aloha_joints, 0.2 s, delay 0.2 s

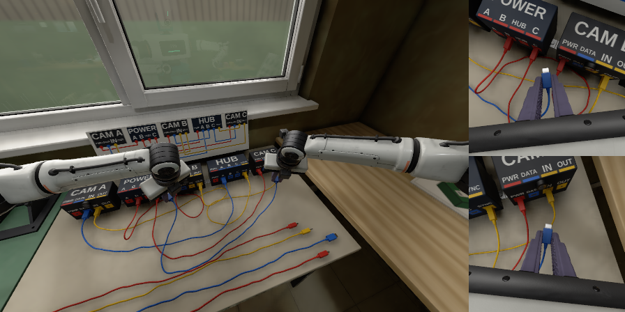R joints 91 27 -106 89 68 -66 73, 590 -126 83, 38 -3 -92, -6 -100 0, 17. L joints 74 47 -86 113 57 -99 119, 466 270 88, 23 32 -92, 81 -59 0, 17. Torso joints 289. Base. Camera 155 7 562, 76 7 -65, 9 -100 0
[1.290, 0.818, -1.505, 1.971, 0.991, -1.720, 2.075, 0.13, 1.580, 0.468, -1.856, 1.546, 1.191, -1.148, 1.267, 0.13, 0.289, 0.000, 0.000, 0.000]

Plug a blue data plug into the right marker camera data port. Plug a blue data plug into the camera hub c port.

[1.316, 0.567, -1.515, 1.806, 0.964, -1.673, 1.912, 0.00, 1.543, 0.448, -1.828, 1.381, 1.289, -1.015, 0.834, 0.00, 0.289, 0.000, 0.000, 0.000]
